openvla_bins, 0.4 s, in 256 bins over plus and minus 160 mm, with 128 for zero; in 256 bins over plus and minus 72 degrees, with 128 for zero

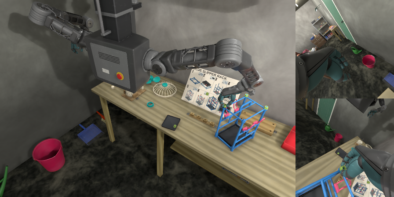R 472 37 1173, 3 78 62, -93 -20 30, 11, tips 15 34 124, 24 59 125, 6 60 124, -10 43 56. L -524 -363 1466, 2 78 63, 77 -41 48, 26, tips 15 -26 124, 24 -68 126, 6 -67 125, -10 -40 66. Base. Camera 1078, -3 -78 -63

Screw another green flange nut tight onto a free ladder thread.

127 129 127 131 192 181 0 128 128 128 128 128 128 128 128 128 128 128 128 128 128 128 128 128 128 71 128 128 128 128 128 128 128 128 128 128 128 128 128 128 128
